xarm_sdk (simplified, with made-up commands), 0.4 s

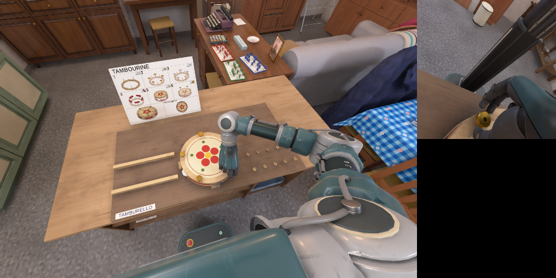R 342 -183 78, -1 0 -100, -97 24 1, 30, tips 15 24 125, 24 69 126, 6 69 125, -10 40 66, -21 39 60. Base. Camera 120 -23 722, 52 -14 -84, -27 -96 0
arm.set_servo_cartesian([342.4, -182.5, 78.3, 179.6, 0.0, -104.0])
arm.set_gripper_position(263)
arm.move_thumb(15.2, 24.2, 124.5)
arm.move_index(23.8, 69.0, 125.6)
arm.move_middle(6.0, 68.8, 125.1)
arm.move_ring(-10.2, 40.1, 65.9)
arm.move_little(-21.0, 38.7, 59.8)
base.move(0.0, 0.0, 0.0)

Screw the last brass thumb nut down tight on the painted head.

arm.set_servo_cartesian([344.0, -182.2, 78.7, 180.0, 0.0, -104.5])
arm.set_gripper_position(159)
arm.move_thumb(15.2, 30.2, 124.5)
arm.move_index(23.8, 62.0, 125.6)
arm.move_middle(6.0, 63.8, 125.1)
arm.move_ring(-10.3, 40.3, 65.3)
arm.move_little(-20.7, 38.6, 59.8)
base.move(0.0, 0.1, 0.0)
